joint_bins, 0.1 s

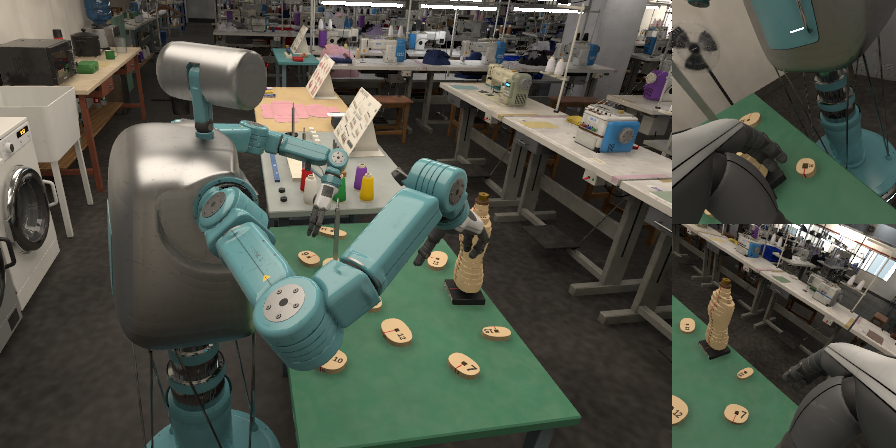R joints 139 94 -103 114 -81 76 -151, 418 -401 423, 0 31 -95, 100 0 0, 96, tips 15 -11 123, 21 103 125, 4 104 125. L joints 80 45 -88 76 120 -90 -81, 426 252 162, -29 12 -95, 41 91 -1, 82, tips 15 2 124, 21 -95 126, 4 -95 125. Torso joints 297. Base. Camera -101 -995 866, 39 80 -46, 91 -42 4

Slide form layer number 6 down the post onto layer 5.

128 128 128 128 128 128 128 255 128 128 128 128 128 128 128 128 128 126 122 126 120 122 121 113 218 128 128 128 128 128 128 128 128 128 128 128 128 128
